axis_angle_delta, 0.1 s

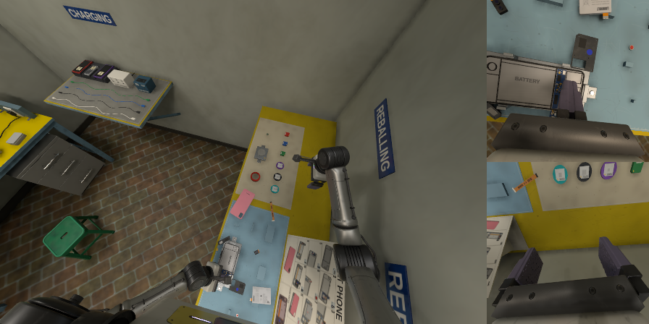R 537 -223 1140, 1 1 -100, 100 3 1, 94. L 60 76 909, -4 -54 -84, -100 7 0, 0. Base. Camera 221 14 1798, 43 10 -90, 22 -98 0

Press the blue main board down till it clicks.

right position: 0.0 0.0 0.0
left position: -0.1 -0.2 -1.0; rotation: 0.93 0.31 -0.19 0.1; gripper: 0.0
base: 0.0 0.0 0.0
